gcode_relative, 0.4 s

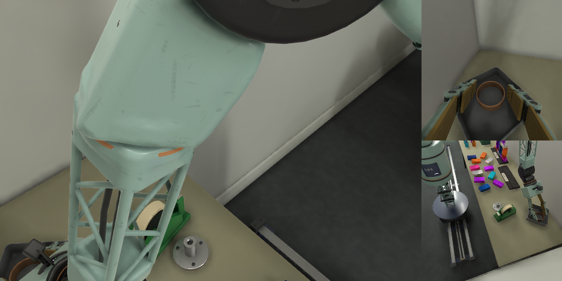R 727 717 46, 74 21 -64, 18 -98 -12, 79. Camera 241 676 742, 51 -48 -71, -69 -73 0

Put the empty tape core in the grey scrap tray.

G91 G1 X-9.6 Y-2.3 Z49.2 A0.1 B-0.1 C0.1 S118.3
